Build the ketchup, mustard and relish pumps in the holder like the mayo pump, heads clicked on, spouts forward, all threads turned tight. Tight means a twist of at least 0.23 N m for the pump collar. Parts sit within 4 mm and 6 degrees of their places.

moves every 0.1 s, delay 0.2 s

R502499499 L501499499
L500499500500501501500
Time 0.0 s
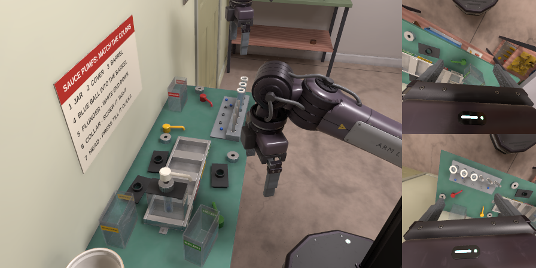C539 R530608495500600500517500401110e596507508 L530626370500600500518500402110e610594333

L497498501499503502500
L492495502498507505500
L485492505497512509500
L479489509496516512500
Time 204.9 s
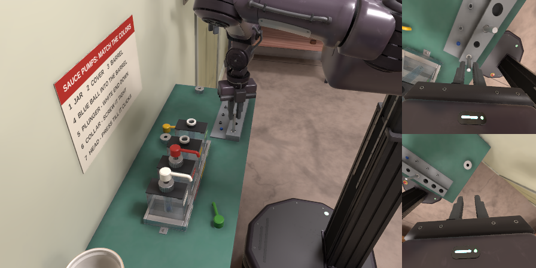C539 R512614538499600499455501589025e583531554 L527655460500600500599500517009e510543401

L501494498
L501487498
L500479498
L499471497
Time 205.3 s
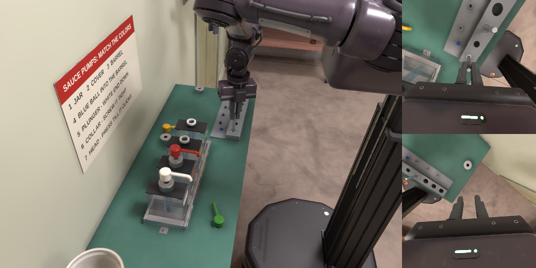C539 R512614538499600499455501589025e583531554 L527654460500600500599500517008e510543400

L496464494500498500500
L492461490500497500500
L485464483500495500500
L478469475500493500500
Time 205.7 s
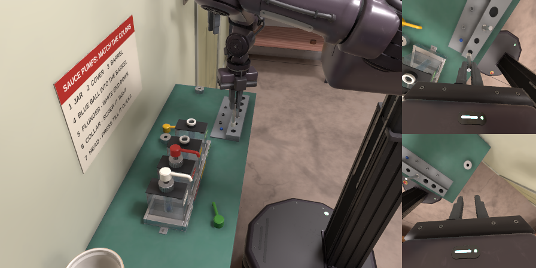C539 R512614538499600499455501589025e583531554 L526642459499600500598501518008e510535396

L472474469500492499500
L470478466500491499500e503486464
L468481465499491500500
L467483465500490501500
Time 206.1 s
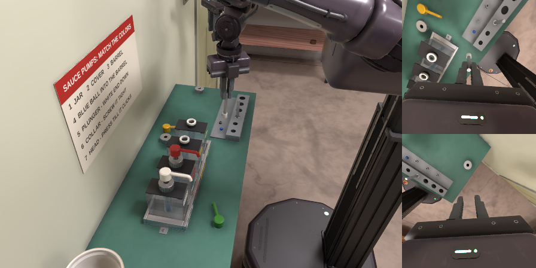C539 R512614538499600499455501589025e583531554 L515627447500600501596500529008e510525377

L467485465500490501500
L468487465500491500500
L472491468500492500500
L476496473500492500500
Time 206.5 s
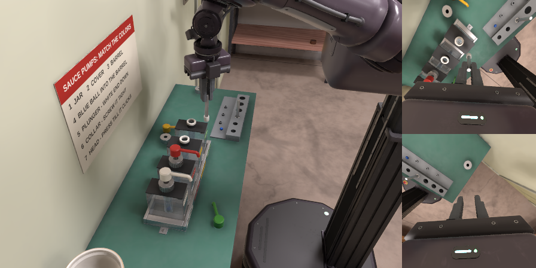C539 R512614538499600499455501589025e583531554 L500620432499600500590500543008e513523361

L481503479499494500500
L486509484499496501500
L492510490500498501500
L496507494
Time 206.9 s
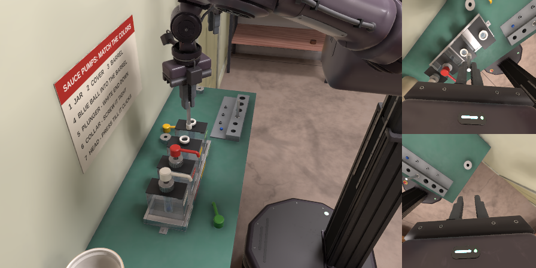C539 R512614538499600499455501589025e583531554 L490619422500600500586500552008e514524356

L499504497500499500500
hold
hold
hold
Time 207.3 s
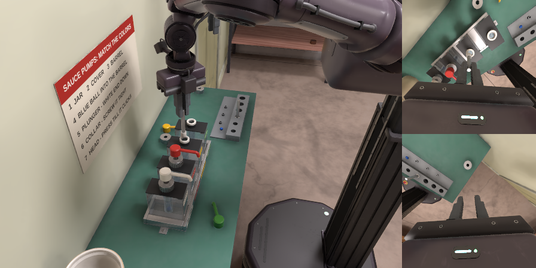C539 R512614538499600499455501589025e583531554 L488622419499600500584500554008e513525355

hold
L502503500501500500500
L502507502
L502507501
L501506500
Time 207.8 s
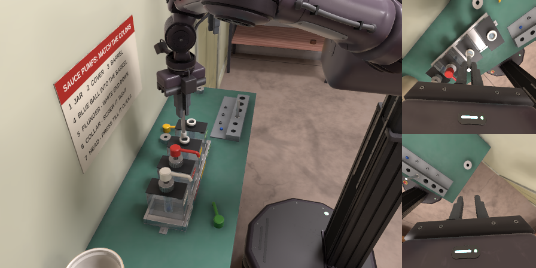C539 R512614538499600499455501589025e583531554 L488623420500600500584500554008e513526355

L501507499e498501504
L501509499
L501514499
L501522498
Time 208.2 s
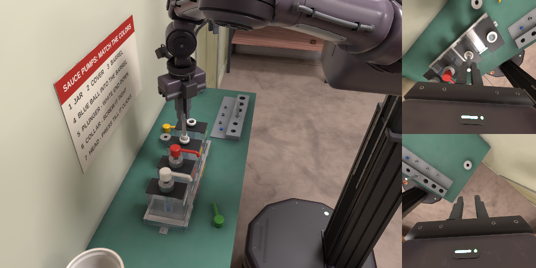C539 R512614538499600499455501589025e583531554 L488626420500600501584500554008e512527356

L501525498
R500499499 L501525498
L501522498
L501518498
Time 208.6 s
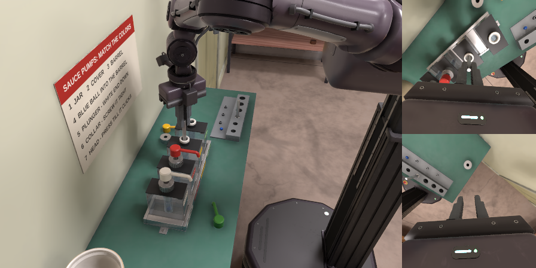C539 R512614538499600499455501589025e583531554 L488632420499600501584500554008e511530357

L501514499
L501512499
L501511498
L501510498
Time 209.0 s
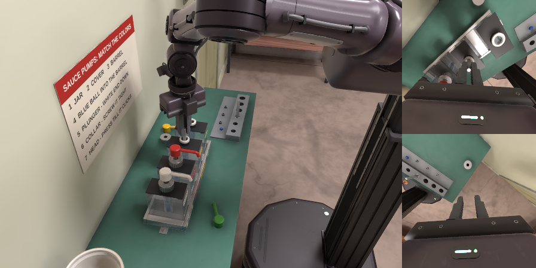C539 R512614538499600499455501589025e583531554 L488639420499600501584500554008e510534358

hold
hold
L501505498
L501502498
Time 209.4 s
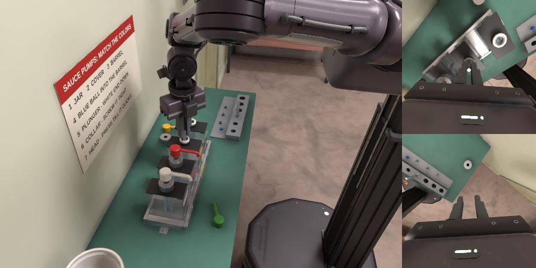C539 R512613538499600499455500589025e583531554 L488640420499600501584500554008e510534359

L501501498
hold
hold
L501501498500500501516
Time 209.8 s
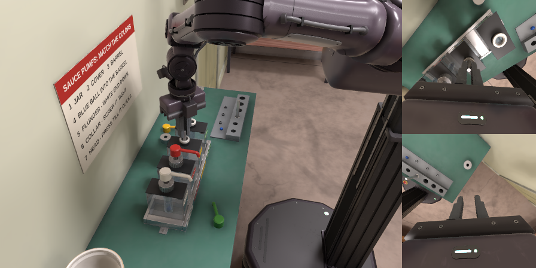C539 R512614538500600499455501589025e583531554 L488640420500600501584500554008e510534358

hold
hold
hold
L501501499
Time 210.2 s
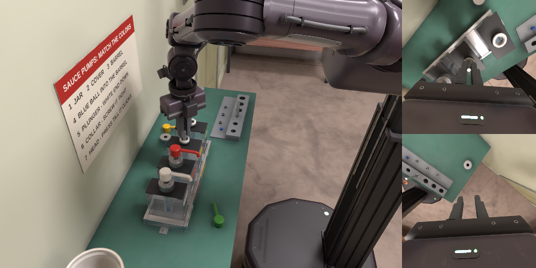C539 R512614538499600499455501589025e583531554 L488640420499600501584500554008e510534358

hold
L501496499
L501490499
L501482499
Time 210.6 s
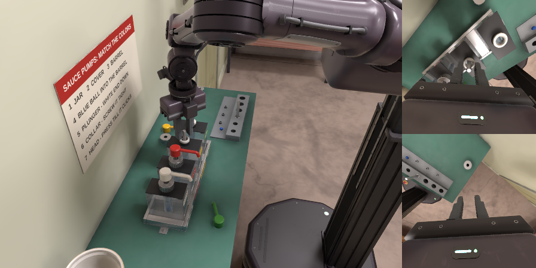C539 R512614538499600499455501589025e583531554 L488641420499600501584501554024e510534358

L502473500
L503469503500499500500e505484500
L505470506500497500500e504485504
L509478511500495499500e501491507
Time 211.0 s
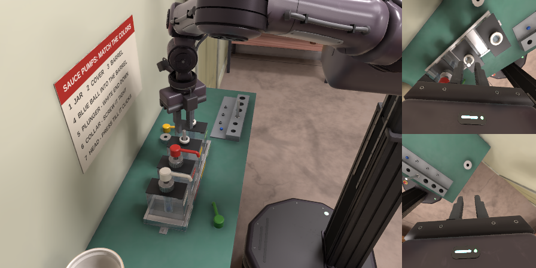C539 R512614538499600499455501589025e583531554 L488631421499600501584501554024e512529356

L512489516500492499500e498496512
L515502522500489500500
L519514529500486500500
L523522534500483500500
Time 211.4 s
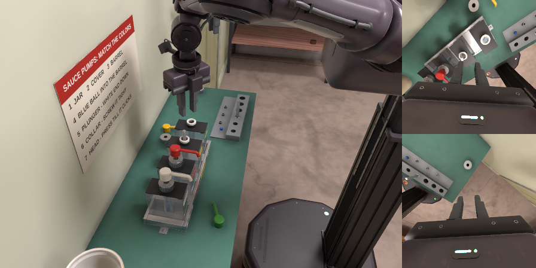C539 R512614538499600499455501589025e583531554 L492624427499600501578500562024e511526361

L525526537500482500500
L525528537500482500500
L525530536500482500500
L524532535501483500500
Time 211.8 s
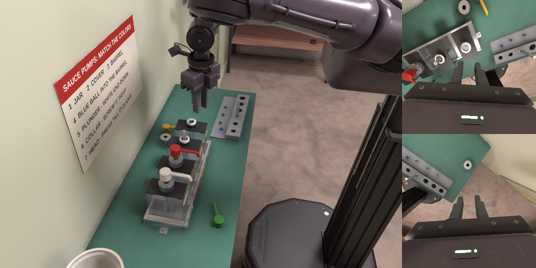C539 R512614538499600499455501589025e583531554 L501632440499600500563500578024e508533373

L522534533501484500500
L519534528501486500500
L516533523500489500500e505524531
L513530517500492500500
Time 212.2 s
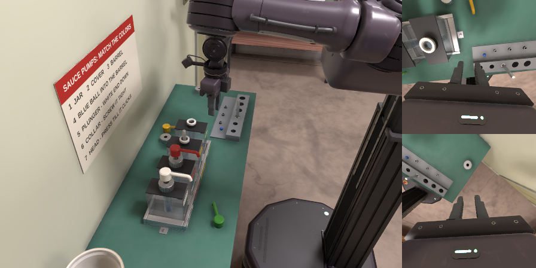C539 R512614538499600499455501589025e583531554 L512649458500600500538500593024e507548393

L509525512501494501500
L506518507501496501500
L504512504500498500500
L502507501500499500500
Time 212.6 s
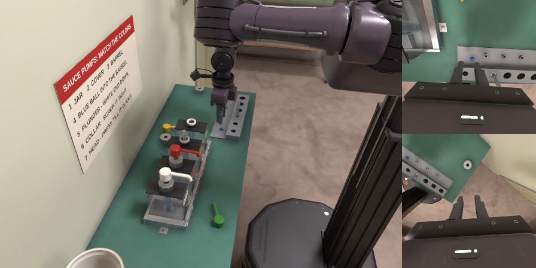C539 R512614538499600499455501589025e583532554 L517660465500600500527500596024e510555400

hold
hold
hold
L500504499
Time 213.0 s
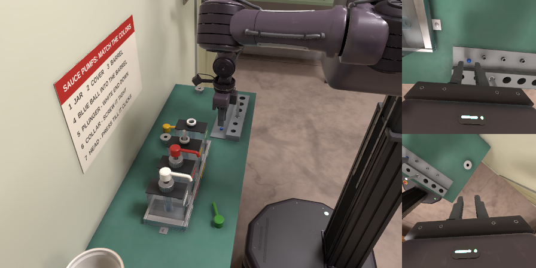C539 R512614538499600499455501589025e583532554 L518664466500600500525500597024e510558403

L500509499
L501513499
L501514499
L501511499
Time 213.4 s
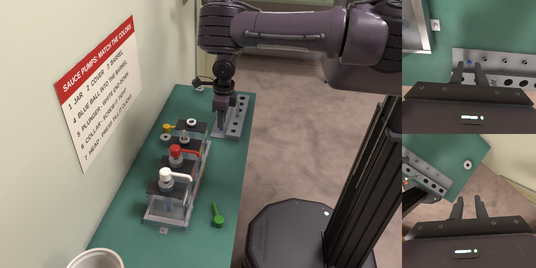C539 R512614538499600499455501589025e583532554 L518667466500600500525500597024e511559403

L501507499
L500503499
hold
hold
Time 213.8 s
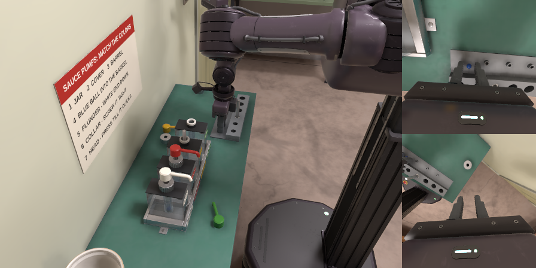C539 R512614538499600499455501589025e583532554 L517672466500600500525500597024e512562404

L501499499500500500484
hold
hold
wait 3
L501499499
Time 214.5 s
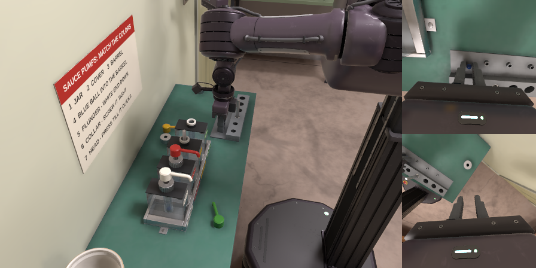C539 R512614538499600499455501589025e583532554 L518672466500600500525500597010e512562404

L501494499
L501486499
L500477498
L499470496
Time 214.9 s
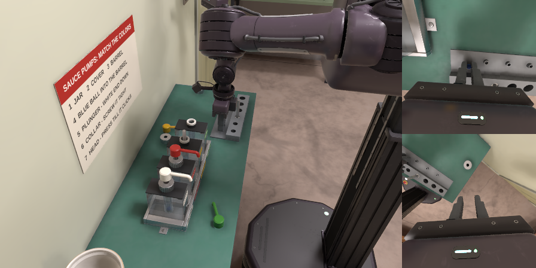C539 R512614538499600499455501589025e583532554 L518669466500600500525500597009e511561403

L494463492
L489460487500499500500
L482461479e494473477
L476465472500499499500
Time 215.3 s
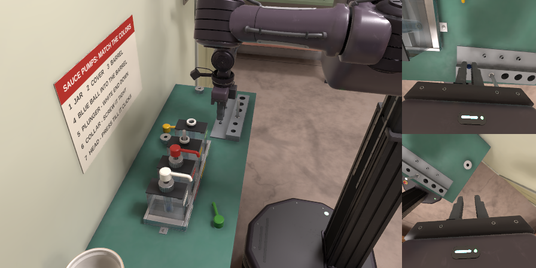C539 R512614538499600499455501589025e583532554 L515654463499600500525500597009e508552397

L473469469
L472473469500499500500
L474479470
L477486473500499500500
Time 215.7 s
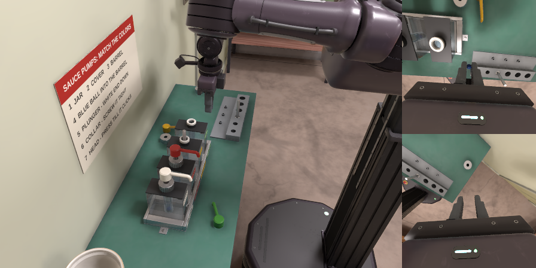C539 R512614538499600499455501589025e583531554 L503640451500600500523500597009e506542383

L482495478
L485503483
L490507489
L495507493
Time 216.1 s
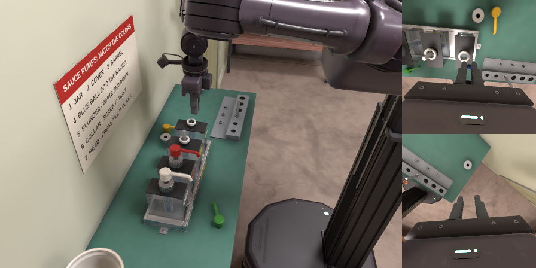C539 R512614538499600499455501589025e583531554 L495637442500600500522500597009e506539375

L499504496
hold
L501500499500499500500
hold
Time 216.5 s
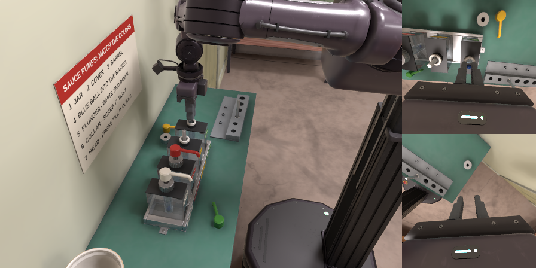C539 R512614538499600499455501589025e583531554 L493639440500600500522500597009e506541373

hold
L501503499
L501506500
L501506500
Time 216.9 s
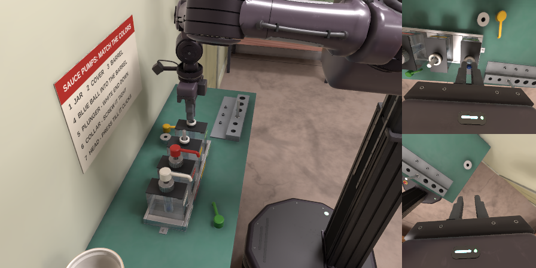C539 R512614538499600499455501589025e583531554 L492640440500600500522500598009e506541373

L501505500
L501503499
hold
L501499499500500501500
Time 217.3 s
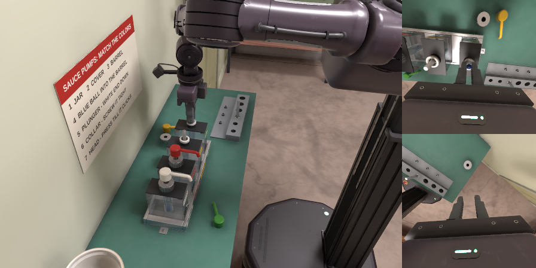C539 R512614538499600499455501589025e583531554 L492642440500600500522500598009e506542374

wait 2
L501499499500500500540
L501499499500500500540
L500499499500500500540
L500499499500500500540
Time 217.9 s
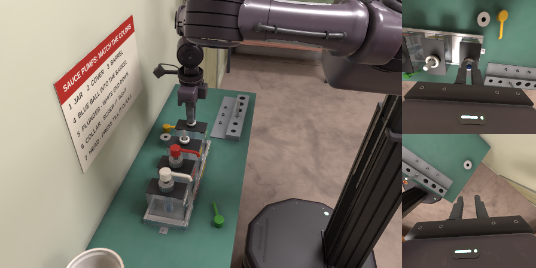C539 R512614538499600499455501589025e583531554 L493642440500600500522500598009e506542374

L501500499500500500540
L501500499501500500527
hold
L501499499500500500500
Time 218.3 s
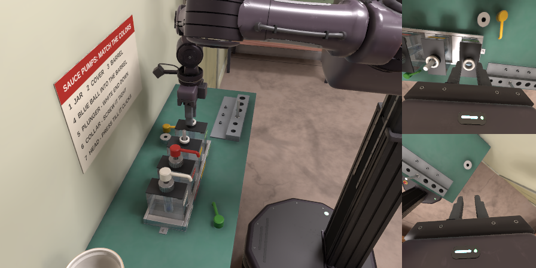C539 R512614538499600499455501589025e583531554 L492643440500600500522500598045e506542374

L501498499
L501493499500499500500
L500487499500497500500
L499482500500493500500e501491500
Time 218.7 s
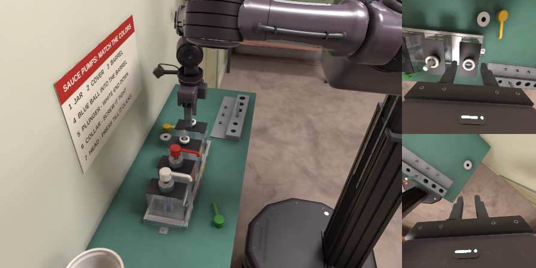C539 R512614538499600499455501589025e583531554 L492642440500600500522500598051e506542374

L498479501500488500500e502488502
L495482502500482500500e502487505
L494488503500478500500e502490507
L492493504500473500500
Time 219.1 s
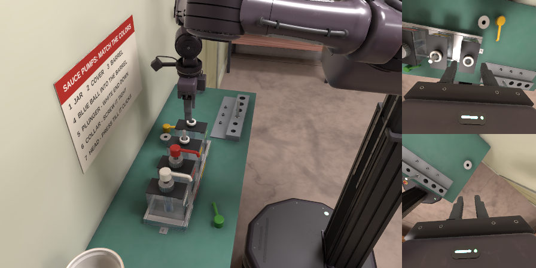C539 R512614538499600499455501589025e583531554 L491634441500600500507500600051e507537374

L491497504500468500500
L491500505500465500500e499504510
L491502505500465500500e500500512
L490502506500465500500e499506511
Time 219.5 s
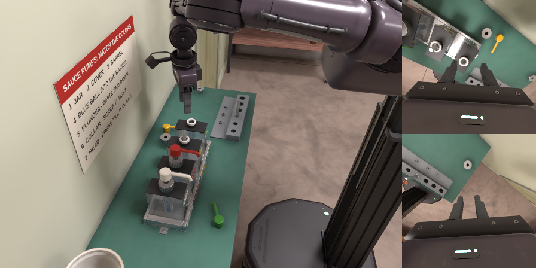C539 R512614538499600499455501589025e583532554 L488632443500600500470500595051e507537376

L490503506500464501500e499508512
L490504505500464501500e500504513
L490504505501465500500e500505512
L490505506501465500500e499511510
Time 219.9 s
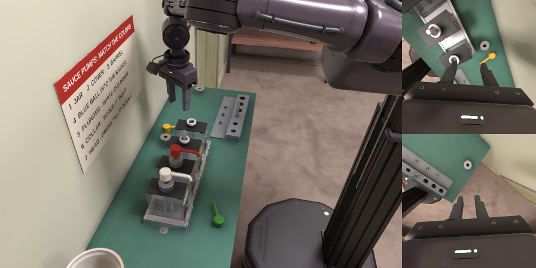C539 R512614538499600499455501589025e583531554 L483633446500600500425500566051e507539380

L490506505500464500500e499513511
L490507505500464500500e501506515
L491509505500465500500e501508515
L490511505500466501500e501514515
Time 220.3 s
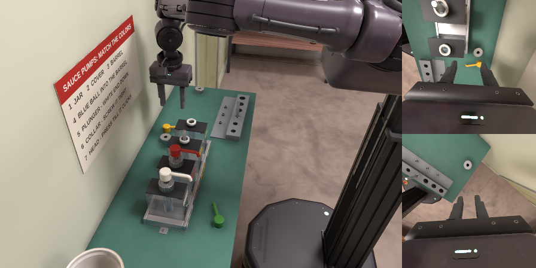C539 R512613538499600499455501589025e583531554 L478636449500600500402500517051e506542384

L491515504500468501500
L493520504500472500500
L494525503501476500500
L495532502501481500500
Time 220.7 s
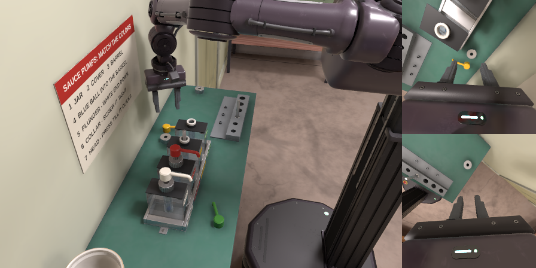C539 R512614538499600499455501589025e583531554 L473642452500600500408500461051e507549391

L496535501500486501500
L499532501500491501500
L500526500500495500500
L500518499500498500500
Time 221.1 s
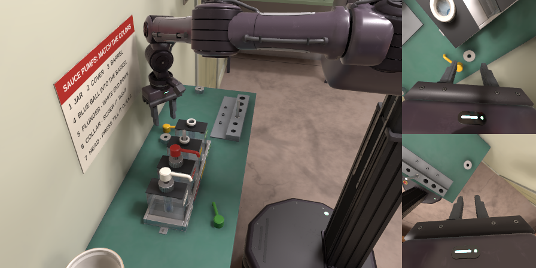C539 R512614538499600499455501589025e583531554 L471655453500600500420500439051e508557395

L501510499
L501504498
L501500498
hold
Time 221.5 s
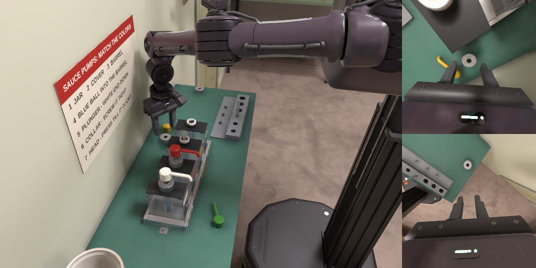C539 R512614538499600499455501589025e583531554 L471664454500600500423500436051e510563398

hold
hold
L501499499500499500500
L501502498
L502507498
